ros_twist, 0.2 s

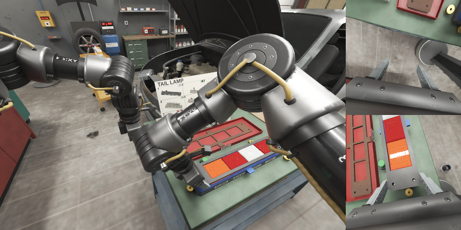R 444 -46 73, 28 -46 -84, -86 -52 0, 84. L 510 199 132, 0 0 -100, -85 -53 0, 74. Base. Camera 138 11 556, 80 10 -59, 12 -99 0

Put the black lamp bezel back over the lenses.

right_twist: {linear: {x: -0.002, y: 0.000, z: -0.017}, angular: {x: 0.00, y: 0.00, z: 0.00}}
right_gripper: {position: 0.074}
left_twist: {linear: {x: 0.000, y: 0.000, z: 0.000}, angular: {x: 0.00, y: 0.00, z: 0.00}}
left_gripper: {position: 0.074}
cmd_vel: {linear: {x: 0.000, y: 0.000}, angular: {z: 0.00}}
